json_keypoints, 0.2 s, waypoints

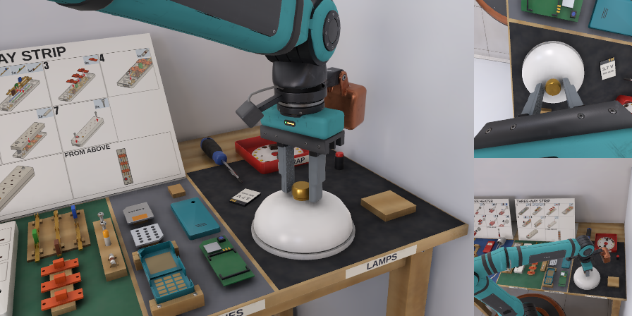R 484 10 71, 0 0 -100, 13 99 0, 39. Camera -18 -269 369, 72 57 -39, 60 -80 -7
{"arm": {"points": [483.9, 10.6, 191.2, 479.9, -18.8, 71.3, 487.7, 39.3, 71.2]}}

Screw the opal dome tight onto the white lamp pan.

{"arm": {"points": [484.7, 10.7, 191.3, 499.8, -14.8, 71.3, 469.7, 35.5, 71.2]}}
